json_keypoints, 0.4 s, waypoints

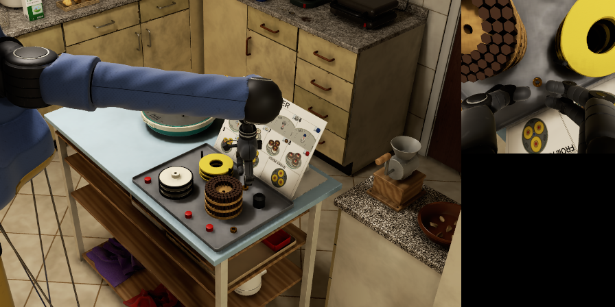R 654 -544 54, 0 1 -100, 81 59 0, 24, tips 0 -24 159, 15 22 160, -15 23 160. Base. Camera -886 -1337 1393, 71 39 -58, 49 -87 1
{"arm": {"points": [654.4, -545.3, 173.7, 636.4, -557.4, 53.7, 671.5, -531.6, 53.7], "thumb": [0.0, -23.8, 158.9], "index": [15.2, 21.7, 159.8], "middle": [-15.2, 22.9, 160.3]}, "base": [0.0, 0.0, 0.000]}

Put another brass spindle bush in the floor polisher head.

{"arm": {"points": [653.5, -546.4, 143.1, 636.0, -558.8, 23.0, 671.1, -532.8, 23.2], "thumb": [0.0, -24.1, 159.0], "index": [15.2, 21.3, 159.5], "middle": [-15.2, 22.8, 160.4]}, "base": [0.0, -0.1, -0.001]}
